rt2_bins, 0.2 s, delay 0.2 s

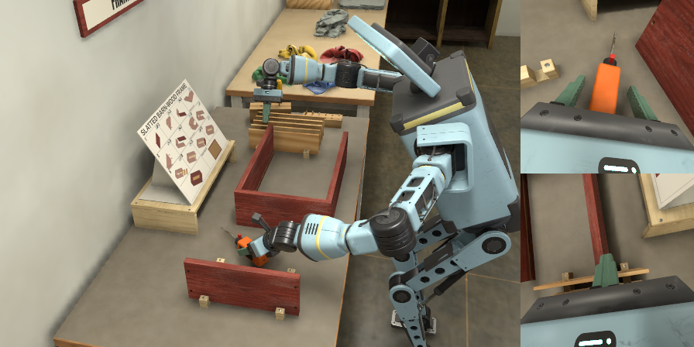R 689 -193 166, -1 57 -82, 100 2 0, 0. L 594 412 40, 64 -43 -64, -56 -83 -1, 77. Base. Camera 236 1593 1117, 22 -81 -55, -97 -24 -3

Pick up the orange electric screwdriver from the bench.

0 128 128 128 128 128 128 255 131 126 123 128 128 128 77 128 128 128
